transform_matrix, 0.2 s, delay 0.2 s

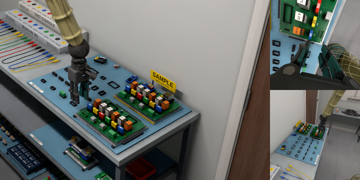R 602 -419 98, -1 0 -100, -100 6 1, 35. Base. Camera -365 -1565 1147, 63 54 -56, 68 -73 6
matrix: -0.060 -0.998 -0.006 0.602 -0.998 0.060 -0.004 -0.419 0.004 0.006 -1.000 0.098; gripper: 0.035
base: 0.000 0.000 0.000

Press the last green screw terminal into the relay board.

matrix: -0.060 -0.998 -0.006 0.617 -0.998 0.060 -0.003 -0.322 0.004 0.006 -1.000 0.097
